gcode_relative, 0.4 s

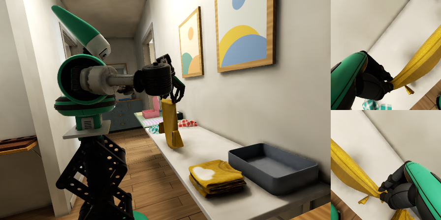R 431 -62 312, -24 -7 -97, 93 25 -25, 0, tips 13 40 124, 22 50 126, 3 52 125, -12 47 122, -28 49 109. L 427 160 312, -24 6 -97, -94 23 25, 0, tips 15 -37 125, 22 -50 126, 2 -47 124, -12 -47 122, -28 -49 109. Base. Camera 140 -914 408, 26 95 -16, 96 -28 -9

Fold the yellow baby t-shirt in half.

T1 G91 G1 X30.5 Y0.3 Z-23.5
T2 G91 G1 X30.2 Y0.4 Z-23.5
